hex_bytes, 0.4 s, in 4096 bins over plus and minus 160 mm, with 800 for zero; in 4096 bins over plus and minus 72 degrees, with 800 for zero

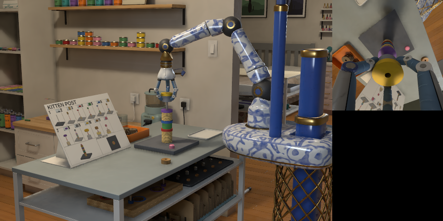R 3 366 2260, 1 100 0, -12 0 -99, 43, tips 0 -30 146, 26 14 146, -25 14 146. Base. Camera 620, 0 19 98, 100 0 0

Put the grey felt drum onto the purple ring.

80180482B800800800CDB800800800800800800800800800800800800
